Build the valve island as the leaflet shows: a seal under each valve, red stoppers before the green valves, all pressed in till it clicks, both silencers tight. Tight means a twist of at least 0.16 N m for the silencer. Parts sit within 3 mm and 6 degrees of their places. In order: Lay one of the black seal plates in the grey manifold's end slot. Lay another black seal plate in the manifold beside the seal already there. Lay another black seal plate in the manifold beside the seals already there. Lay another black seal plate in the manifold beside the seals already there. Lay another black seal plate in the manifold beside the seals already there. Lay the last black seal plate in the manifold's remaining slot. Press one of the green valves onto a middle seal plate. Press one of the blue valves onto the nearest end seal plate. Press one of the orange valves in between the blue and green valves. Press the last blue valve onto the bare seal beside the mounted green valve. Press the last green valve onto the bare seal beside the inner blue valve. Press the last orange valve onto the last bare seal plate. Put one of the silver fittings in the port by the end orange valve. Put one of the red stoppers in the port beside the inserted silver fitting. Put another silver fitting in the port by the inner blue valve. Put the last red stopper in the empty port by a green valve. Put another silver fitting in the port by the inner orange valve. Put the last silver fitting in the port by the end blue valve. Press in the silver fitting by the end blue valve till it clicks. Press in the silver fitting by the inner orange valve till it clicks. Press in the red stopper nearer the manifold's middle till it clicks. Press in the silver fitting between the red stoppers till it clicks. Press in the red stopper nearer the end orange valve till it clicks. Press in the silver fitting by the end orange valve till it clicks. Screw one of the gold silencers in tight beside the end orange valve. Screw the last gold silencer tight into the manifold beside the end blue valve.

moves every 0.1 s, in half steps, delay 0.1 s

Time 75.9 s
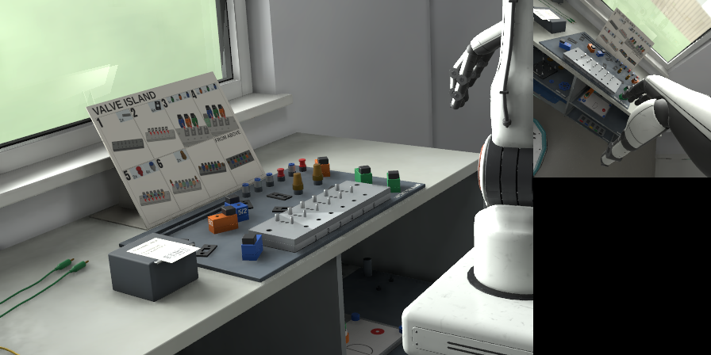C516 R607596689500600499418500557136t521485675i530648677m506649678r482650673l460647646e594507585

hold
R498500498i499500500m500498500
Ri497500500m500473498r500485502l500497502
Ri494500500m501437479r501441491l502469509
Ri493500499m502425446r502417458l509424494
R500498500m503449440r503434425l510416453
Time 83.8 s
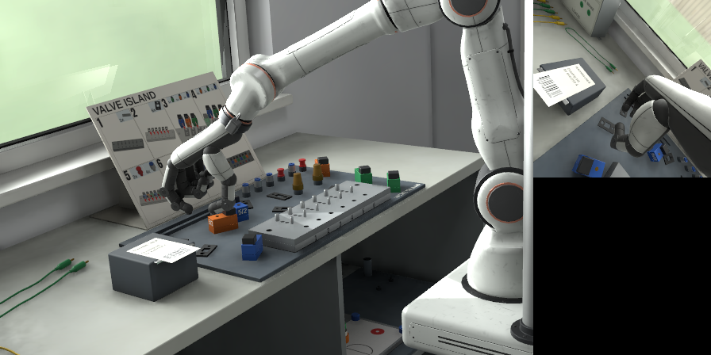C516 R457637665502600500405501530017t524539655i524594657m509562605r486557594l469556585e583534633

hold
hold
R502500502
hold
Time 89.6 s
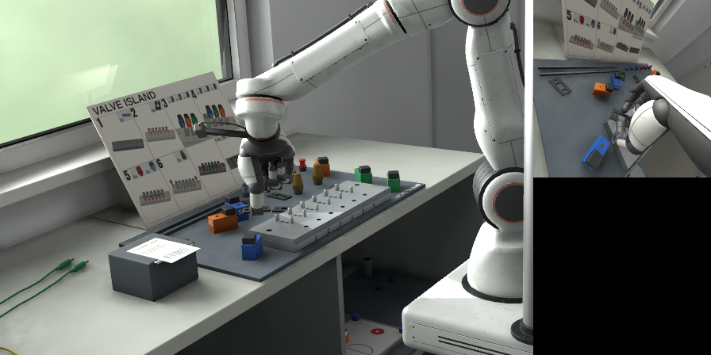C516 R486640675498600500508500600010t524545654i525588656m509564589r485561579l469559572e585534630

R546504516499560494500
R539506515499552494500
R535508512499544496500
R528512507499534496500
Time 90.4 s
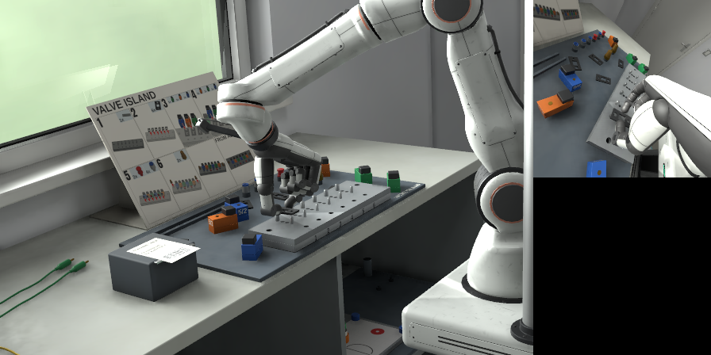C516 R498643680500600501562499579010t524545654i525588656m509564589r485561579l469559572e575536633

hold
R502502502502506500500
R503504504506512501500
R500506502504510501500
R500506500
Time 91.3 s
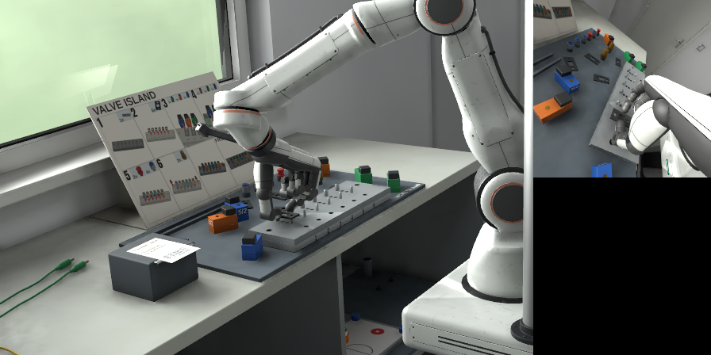C516 R498646680500600503567498575010t524545654i525588656m509564589r485561579l469559572e572537633

R502512500
R502510500
R504506499
hold
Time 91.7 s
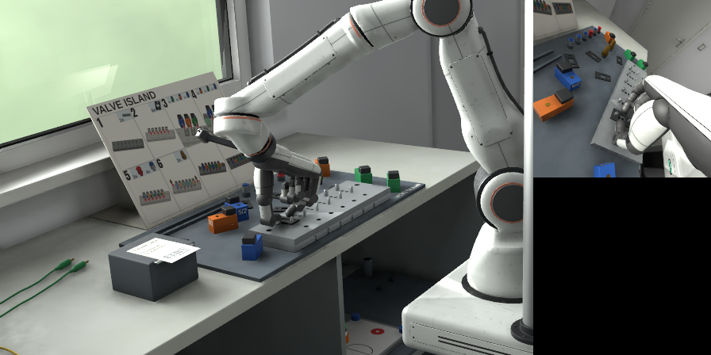C516 R498648680500600503567498575010t524545654i525588656m509564589r485561579l469559572e571538633

R502498502
hold
hold
hold
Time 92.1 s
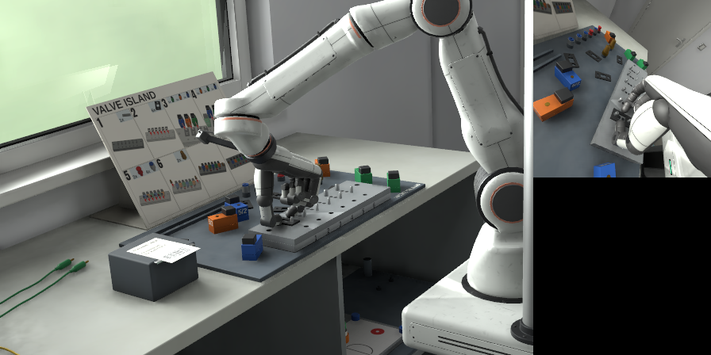C516 R498649680500600503566498575010t524545654i525588656m509564589r485561579l469559572e570538633

R502498500
hold
hold
R502498500t500503499i500497499
Rt500499500i500499500
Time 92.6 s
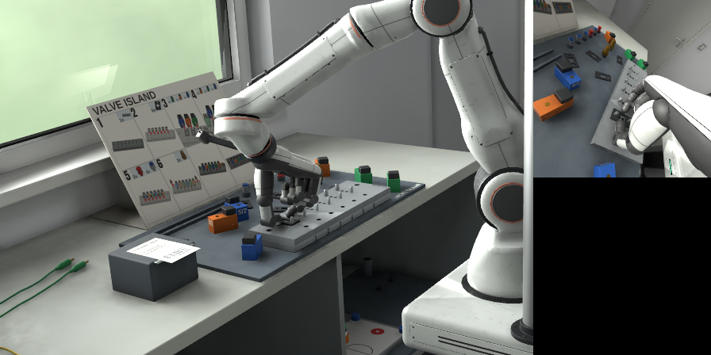C516 R498649680500600503566498575010t524545654i525588656m509564589r485561579l469559572e571538633

Ri500501500
Rt500498500i500502500
Rt500497500i500503500
Rt500495500i500504500m500498507r500499502l500499502
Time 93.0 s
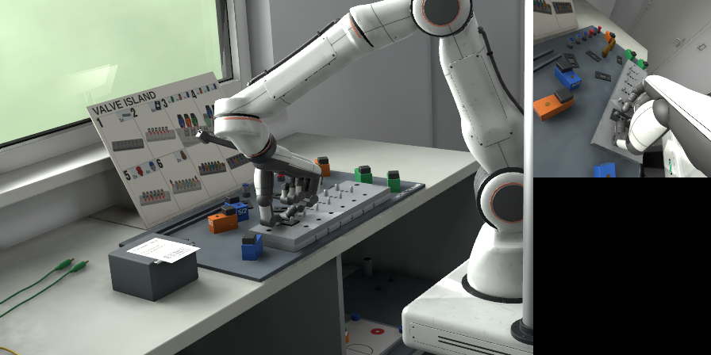C516 R498649680500600503566498575011t524544654i525589656m509564589r485561579l469559572e571538633

Ri499503500m500497510r500497509l501497508
Ri499502500m500498511r500498506l501498505
Rm500500508r501496506l501498508
Rm500501506r501498505l501499506
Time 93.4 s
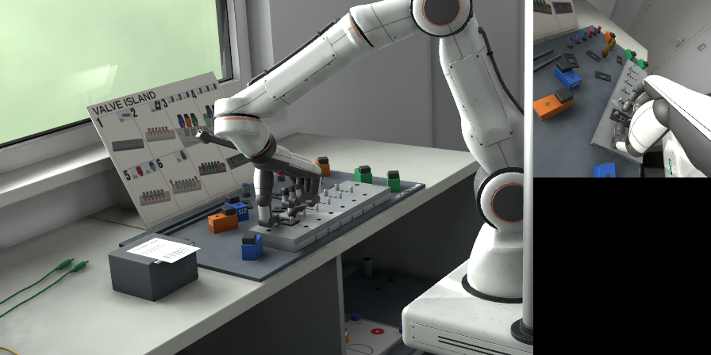C516 R498649680500600503566498575016t524539654i524593656m509561599r486558586l469557578e571538633

R502492502r500498504
R502480502r500500503
R498468500m500500501r500501502
R490462500500498500500r500501502
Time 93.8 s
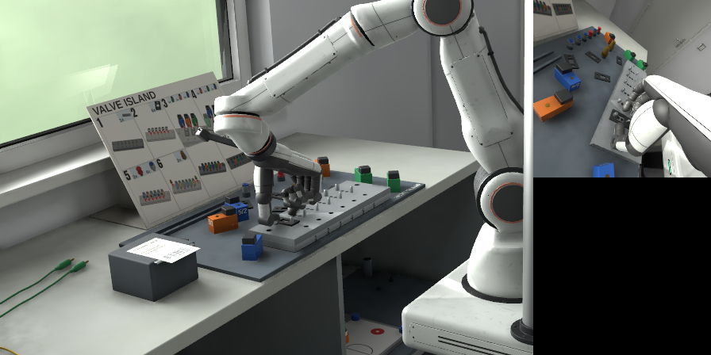C516 R498647680500600503566498575017t524539654i524594656m509562605r486556592l470556584e571537633

R469462499500492500500
R447468501500488498500
R425478501500484498500
R407490503500480498500
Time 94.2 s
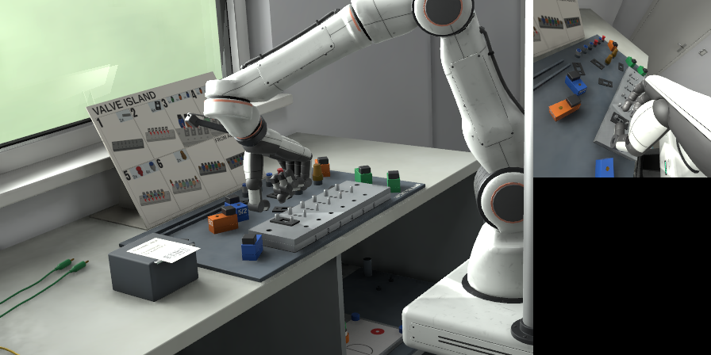C516 R492639680501600503563497578017t524539654i524594656m509561605r486557593l470556584e570538633

R395498503500476500500
R387500502498474502500
R389500502498474502500
R397500502498474502500
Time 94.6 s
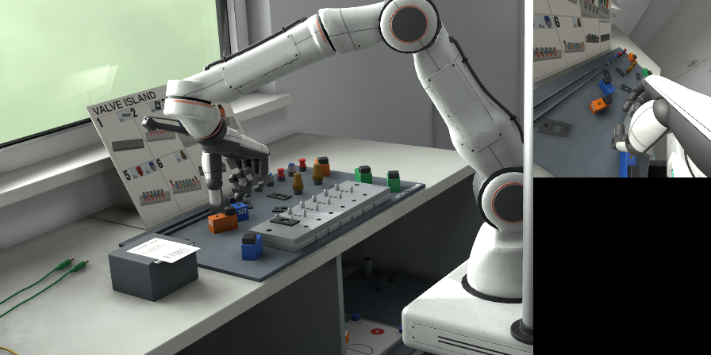C516 R470638680502600502549497587017t524539654i524594656m509561605r486557593l470556584e555545634

R411500502498478502500
R425498501499482504500
R437498501499484504500
R451498501501488504500
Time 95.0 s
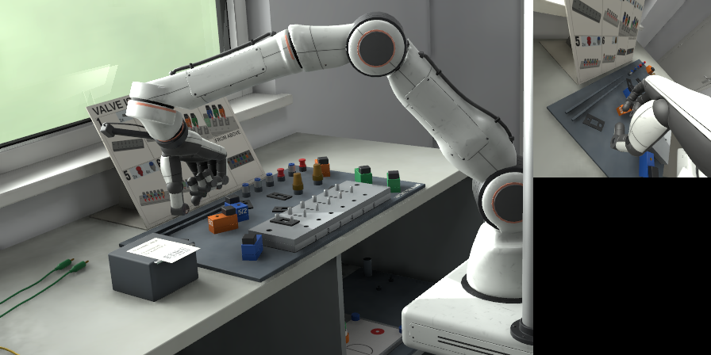C516 R450638680503600501535498594017t524539654i524594656m509561605r486557593l470556584e542553635

R468498502501492504500
hold
hold
hold
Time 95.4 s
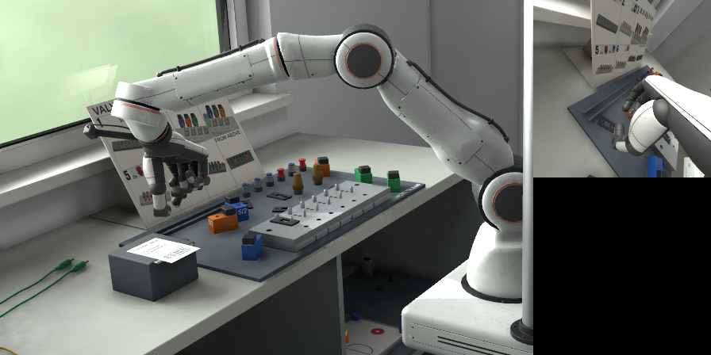C516 R442638681502600501529498596017t524539654i524594656m509561605r486557593l470556584e538557635

R498510502
R494522503500500502500
R494536503
R498540500
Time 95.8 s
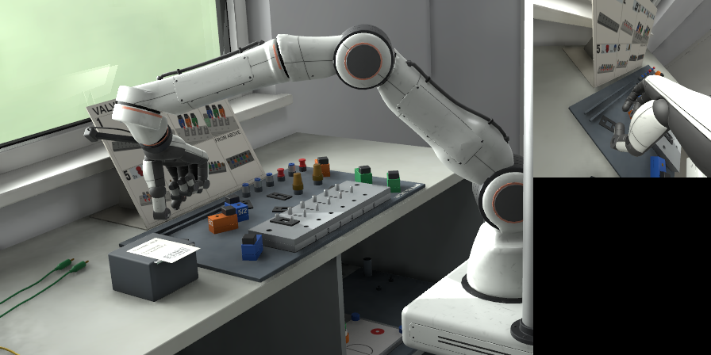C516 R441641681501600501529498596017t524539654i524594656m509561605r486557593l470556584e537558635

R500544500
R502544500
R502538500
R504530499
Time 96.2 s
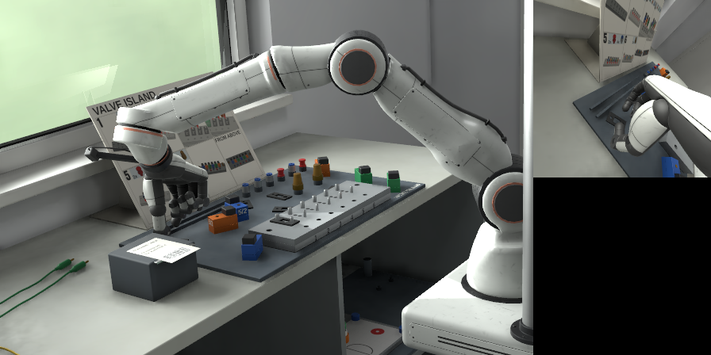C516 R440651681501600501528498596017t524539654i524594656m509561605r486557593l470556584e535560636

R504522499
R502514502
R502506502
hold
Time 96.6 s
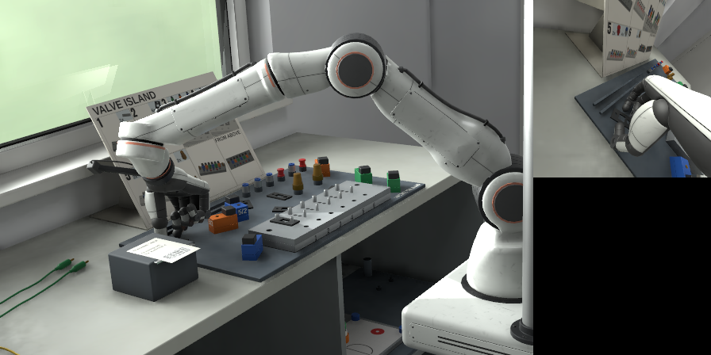C516 R440656681501600502529498596017t524539654i524594656m509561605r486557593l470556584e534561636

R502502500i500501501
Rt500503500i500498501
Rt500505500i500496501
hold
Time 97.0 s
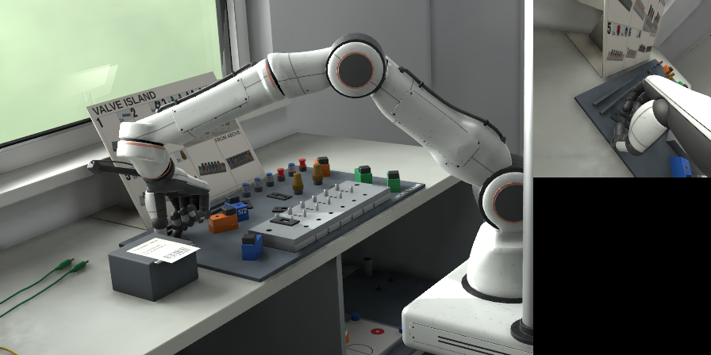C516 R440656681501600502529498596015t524541654i524593656m509561605r486557593l470556584e534561636

Rt500503500i501495500
R502504498498498500500i501495500
Rt500502500
Rt500502500i500496500
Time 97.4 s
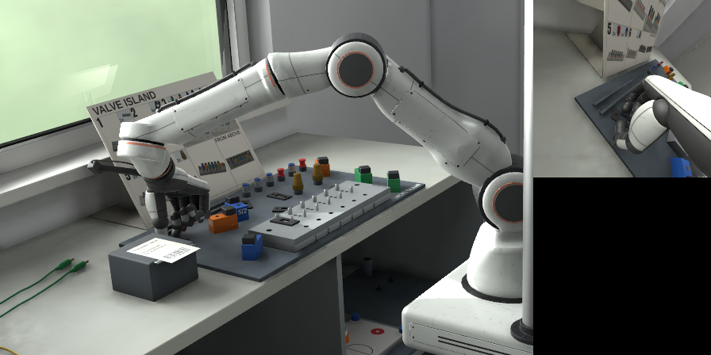C516 R440656681500600502528498596009t525545654i525589656m509561605r486557593l470556584e534561636

Rt500503500i500496500
Rt500499500i500499500
Rt500501499i500497499m500500498r500501499l500500499
Rt501504498i501495498m500499495r500500496l501500496
Rt501503499i501496499
Rt501504499i501495499m500500495r500500496l501501496
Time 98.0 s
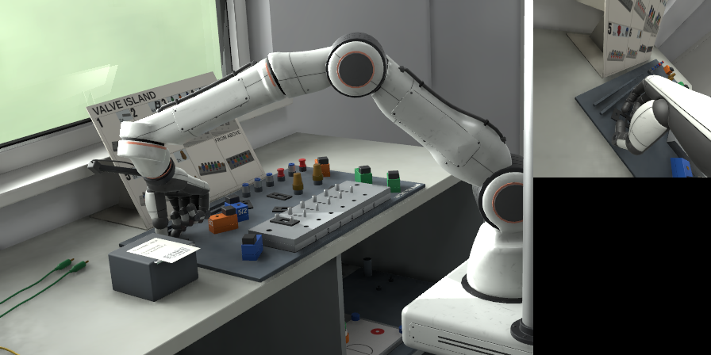C516 R440656681500600501528499596009t524545654i525589656m509561603r486557592l470556583e534561636

Rt500505498m500500495r500500496l501501496
Ri500494498m500500496r499500496
Rm500500496r499501496l500501497
Ri501494498m500500496r500501496l500501497
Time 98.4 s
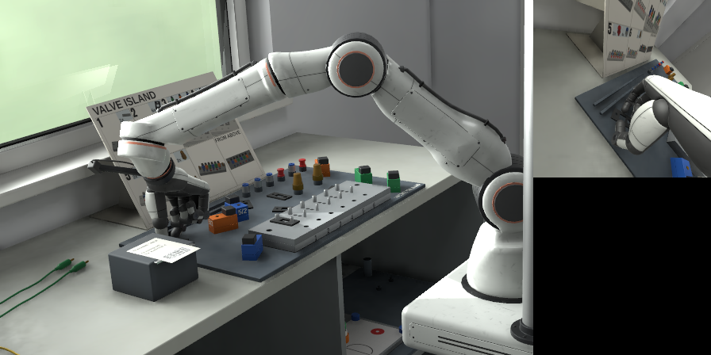C516 R440656681500600501528499596008t524545654i525589656m509561596r486557586l470557577e534561636

R504500499
R504486499m500501497r500501497l500501497
R504466499
R508442501500494500500m500502498r499502498
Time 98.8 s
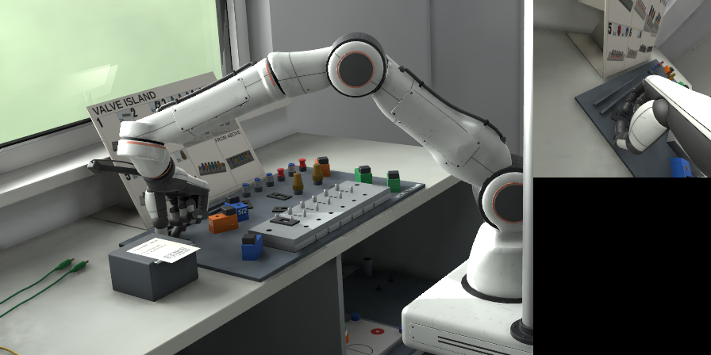C516 R440656681501600501528499596009t524545654i525588656m509561592r486558582l470558574e534561636

R516434501500484500500
R531442504500466500500
R544456506500448500500m500501499r500502499l500501500
R556470508500434500500
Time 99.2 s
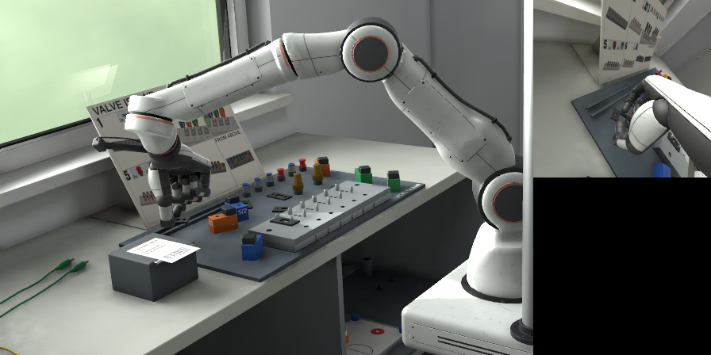C516 R443644681501600501515499599010t524545654i525588656m509563590r486559580l469559573e543553635

R564486507500428502500
R566496506500424502500
R566498506500424502500
R558496506500432502500
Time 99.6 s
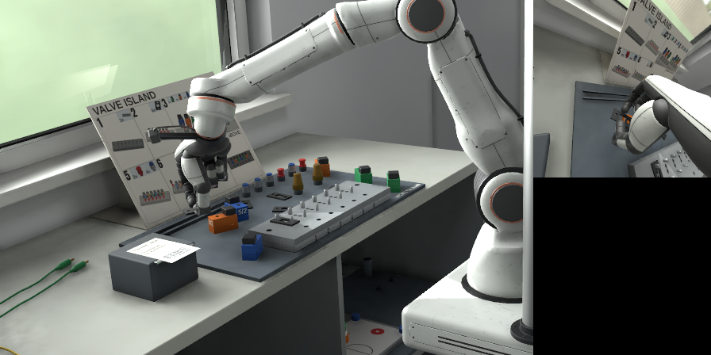C516 R456640683500600501462499593010t524545654i525588656m509564589r486561580l469560572e568539634

R554498506498440502500
R544498506498450500500
R538498507498458500500
R531498504498464500500
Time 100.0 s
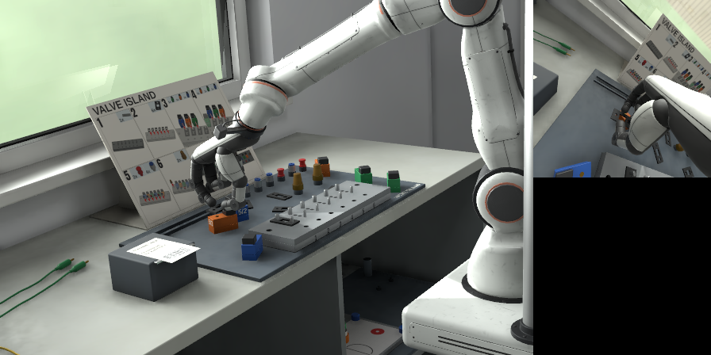C516 R467640684500600501425499566010t524545654i525588656m509564589r486561580l469560572e584534633

R529498505498468502500
R527498505498470502500
R527498505500470500500
R527498505500470500500
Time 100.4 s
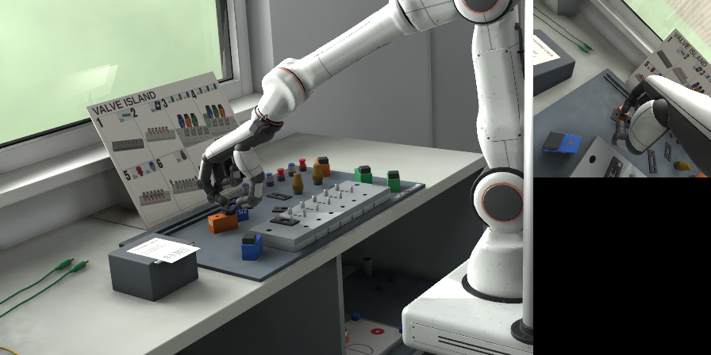C516 R473640684499600501410499544010t524545654i525588656m509564589r486561580l469560572e590533632

R527500505498468500500
R529500505498466500500
R531500504498464500500
R533498504498460498500
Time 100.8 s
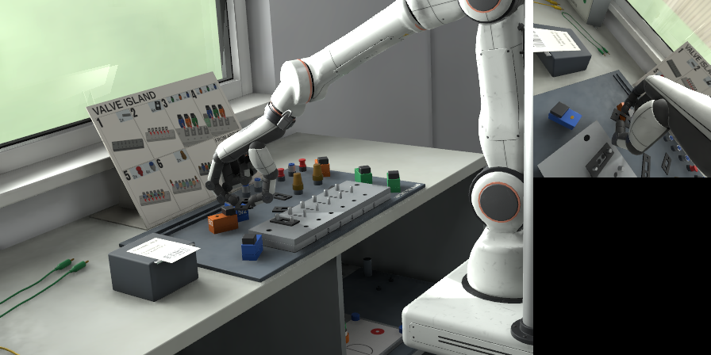C516 R479640685499600501402499521010t524545654i525588656m509564589r486561580l469560572e592533632

R538500505498454498500
R544500506498448498500
R550500507498442498500
R552498509496438499500
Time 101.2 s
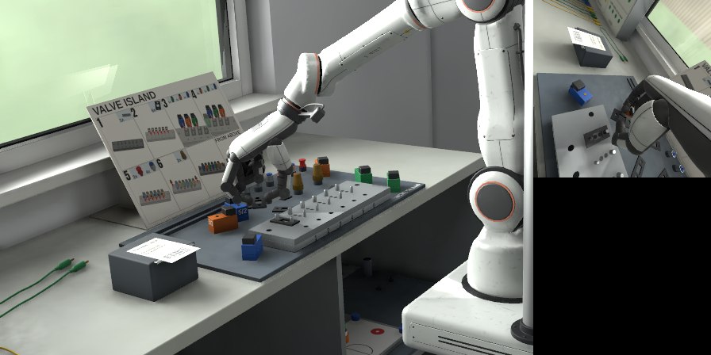C516 R487640686499600501401499487010t524545654i525588656m509564589r486561580l469560572e592533634

R554500508496434499500
R552504509497436496500
R546506508497444496500
R538508507497454494500
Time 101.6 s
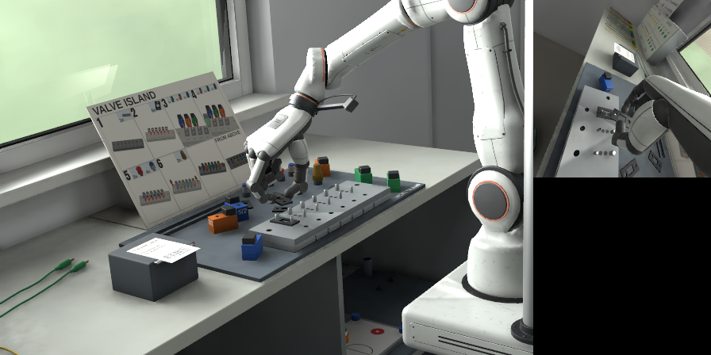C516 R498640688497600501418498443010t524545654i525588656m509564589r486561580l469560572e587535641

R531512504497464494500
R523516502497474496500
R512512500497486496500
hold
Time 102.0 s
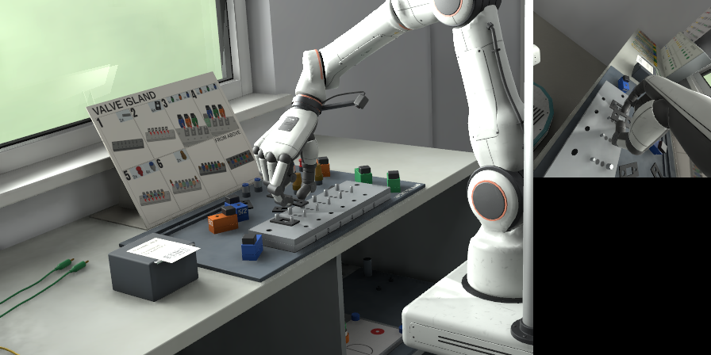C516 R504643689498600499438498422010t524545654i525588656m509564589r486561580l469560572e583536647

hold
R502498500
hold
R502500500500502498500
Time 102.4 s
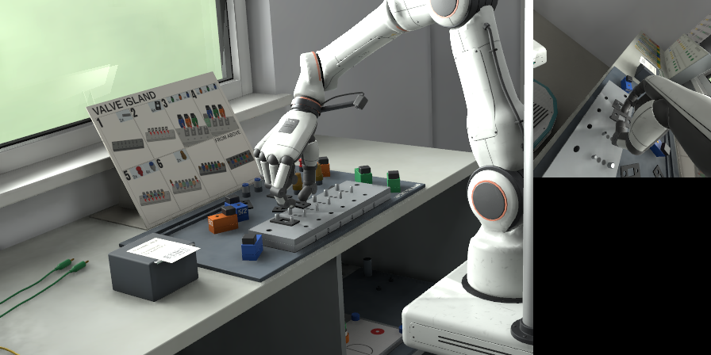C516 R505643689499600499439498421010t524545654i525588656m509564589r486561580l469560572e582537647

R502502500497504492500
R502504498494506489500
R502504498495504493500
R504506499
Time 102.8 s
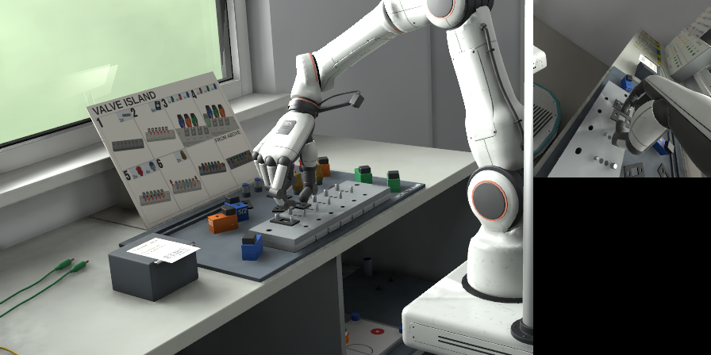C516 R505644688505600496436500423010t524545654i525588656m509564589r486561580l469560572e581537649

R502508500
R502512500
R502512500
R502512500
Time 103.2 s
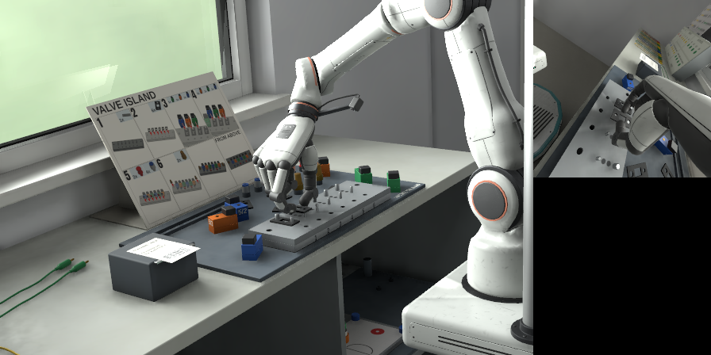C516 R505646688505600495436500423010t524545654i525588656m509564589r486561580l469560572e580538650

R502512500
R502510500
hold
hold
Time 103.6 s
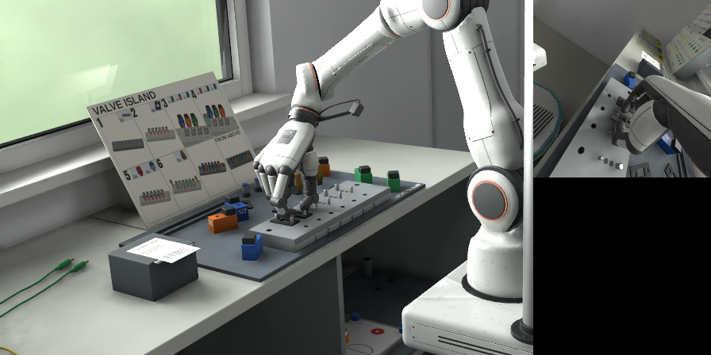C516 R505649688505600495436499423010t524545654i525588656m509564589r486561580l469560572e579538651

Rt501505498
Rt500502499i500497499
Rt500499500i500501500
hold
Rt500498500i500502500
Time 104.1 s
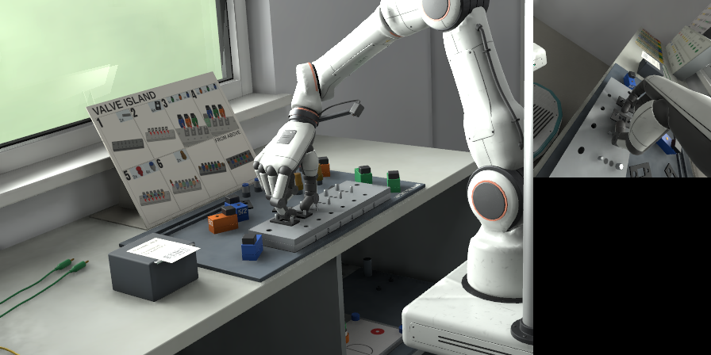C516 R505649688505600495436499423010t524545654i525588656m509564589r486561580l469560572e579538651

Rt500495500i499505500m500499505r500499502l501498503
Rm500499508r500499505l500498504
Rm500499508r500498505l501497508
Rm500499508r500496505
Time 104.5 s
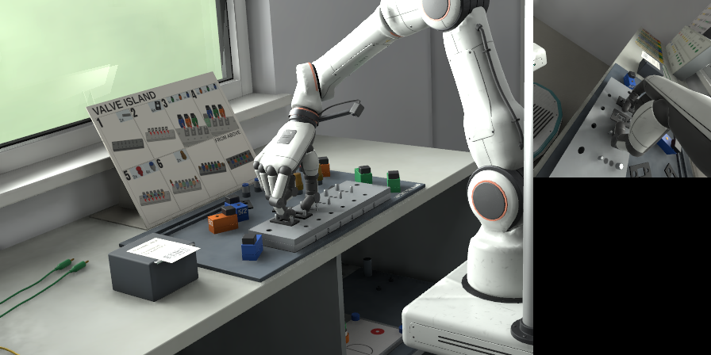C516 R505649689505600495436499423016t524540654i524592656m509563594r486560582l469558575e579538651

Ri500502501r500497505l501498504
Rr500500503l501500502
R500492498r500501502
R500480498i499503501r500501502
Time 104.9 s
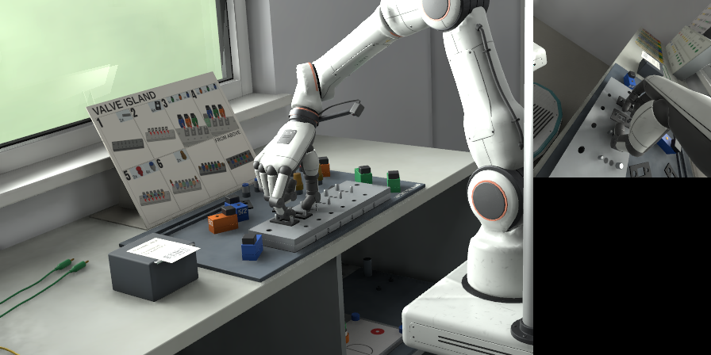C516 R505649689505600495436499423017t524539654i525593656m509562602r486556589l470556582e579538651

R499466506
R499456518i500501500m500500501r500500502l500500501
R494460544m500500502r500500502
R489470571502502502500i500499499m500500503r500500502l500499502
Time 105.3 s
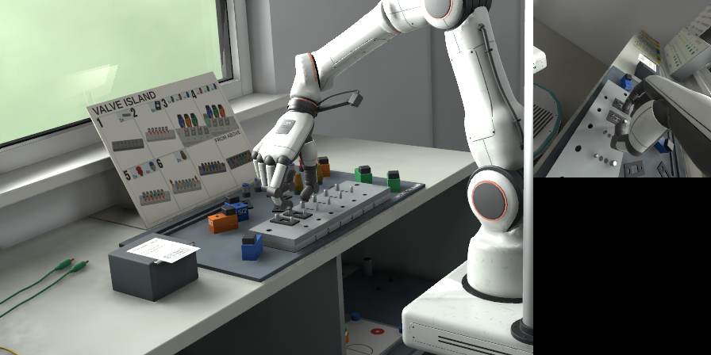C516 R505642690505600495436499423018t524539654i524595657m509562602r486557591l470556582e580538650

R484484601i500499500r500500502
R479492620502504502500
R477500628503504504500
R478502626505504503500
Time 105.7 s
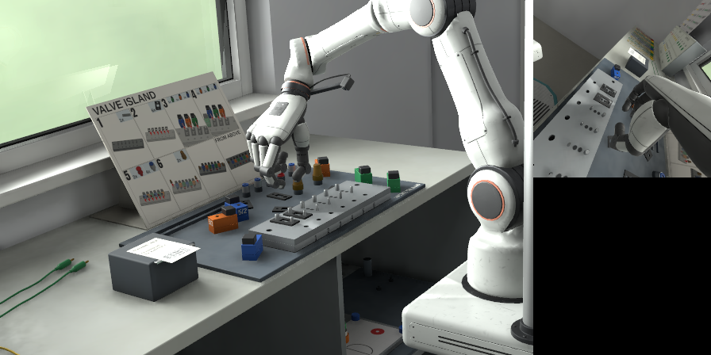C516 R501638711503600496435499424018t524539654i524594657m509562605r486557593l470555584e574543662

R480502613505502503500
R483500597505502503500
R488500577505502503500
R491500561505502503500
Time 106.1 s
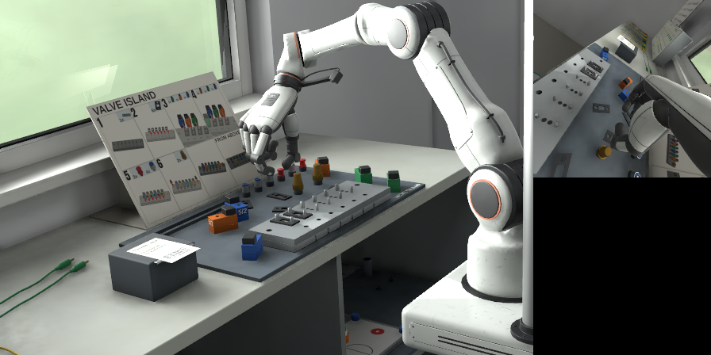C516 R496638735501600497433499425018t524539654i524594657m509562605r486557593l470555584e567556679

R495502538
R497500515
hold
hold
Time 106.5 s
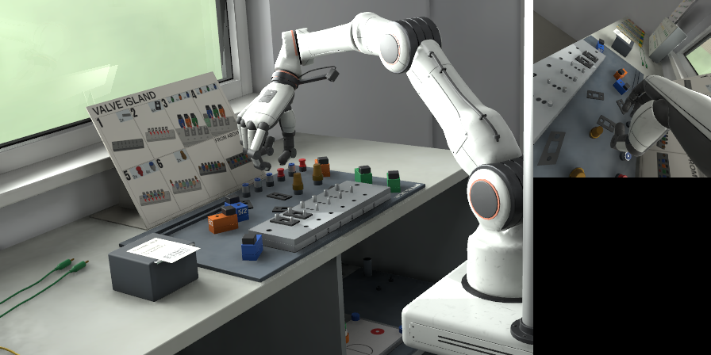C516 R494638744500600498433499426018t524539654i524594657m509562605r486557593l470555584e565562685

hold
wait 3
R500498498
hold
hold
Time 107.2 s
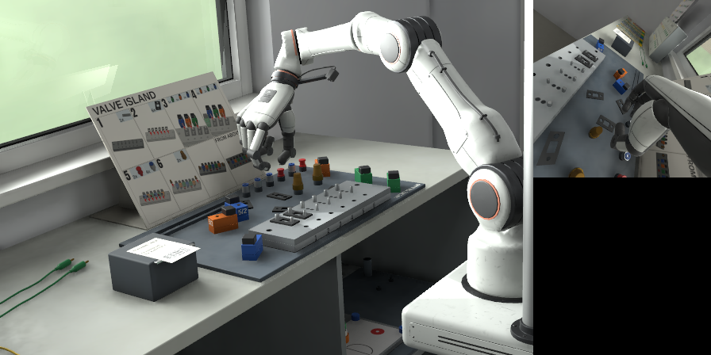C516 R494638744500600499433499426018t524539654i524594657m509562605r486557593l470555584e565562685

R502500498
R505510495
R507520495
R507532495
R507542495
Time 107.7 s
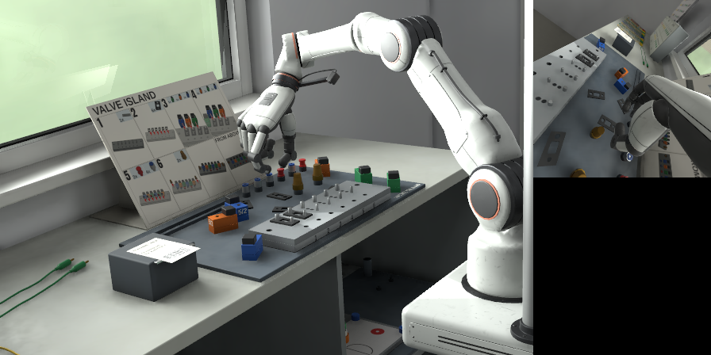C516 R494641744500600499433499426018t524539654i524594657m509562605r486557593l470555584e565562685

R505546495
R502544498
R502538500
R502532498
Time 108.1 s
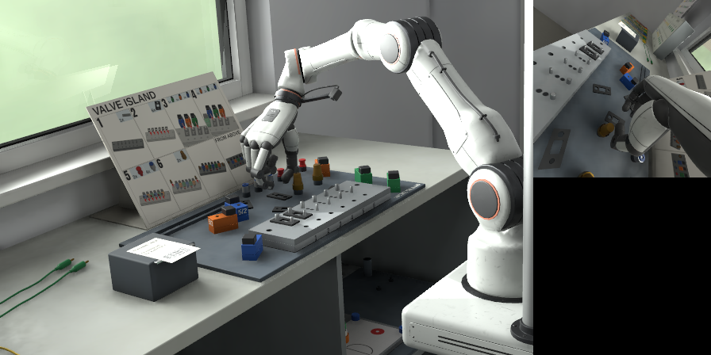C516 R495650743500600499433499426018t524539654i524594657m509562605r486557593l470555584e565563685

R502522498
R500516500
R500506500
hold
